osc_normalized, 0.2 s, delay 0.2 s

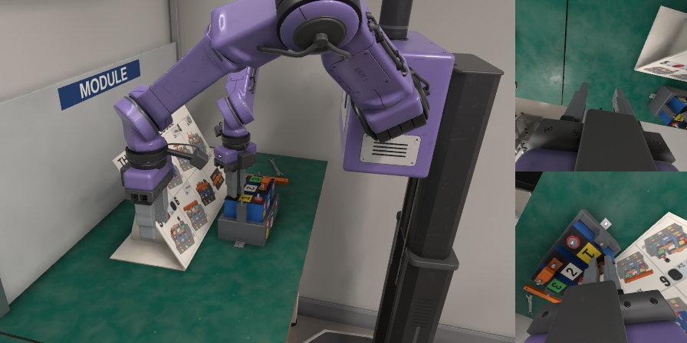R 375 42 935, 0 0 -100, 64 77 0, 13. L 467 337 1013, 0 0 -100, -3 -100 0, 46. Base. Camera 195 943 1435, 12 -89 -44, -99 -15 3

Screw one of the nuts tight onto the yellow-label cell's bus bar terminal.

[0.023, 0.006, -0.001, 0.001, 0.000, -0.643, 0.85, 0.000, 0.000, 0.000, 0.000, 0.000, 0.000, 0.03, 0.000, 0.000, 0.000]
